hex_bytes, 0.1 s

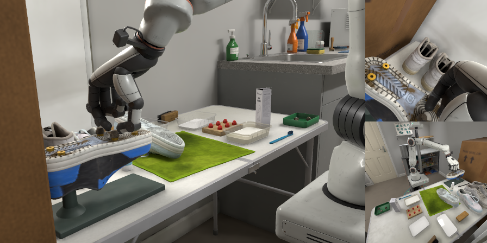R -150 207 741, -2 100 1, -81 -3 58, 8, tips 25 45 155, 25 89 157, 9 61 105, -14 57 94, -30 55 85. Base. Camera 1072, -1 24 97, 100 3 0

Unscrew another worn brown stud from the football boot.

7F87FA7FF8007F2A2BF12800800800800800800800800800800800800800800800800800800
